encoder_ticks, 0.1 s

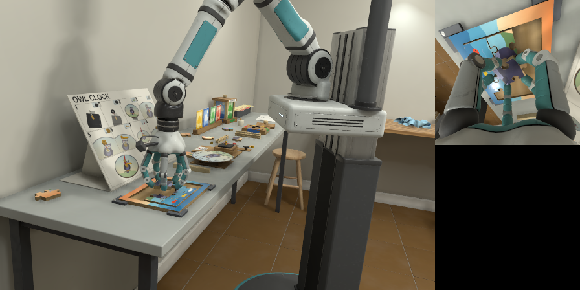R joints -28 40 111 0 29 119, 497 234 47, 1 1 -100, -2 -100 -1, 53, tips 0 -29 147, 36 -12 147, 22 31 147, -22 30 147, -35 -11 147. Torso joints 720. Base. Camera 403 1184 388, -5 -97 -23, -100 3 6
1729,2502,3306,2047,2372,3405,53,0,-29,147,36,-12,147,22,31,147,-22,30,147,-35,-11,147,720,0,0,2048

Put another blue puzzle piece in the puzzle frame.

1729,2513,3300,2046,2377,3576,38,0,-26,146,34,-9,146,20,27,146,-20,25,146,-32,-10,146,720,0,0,2048
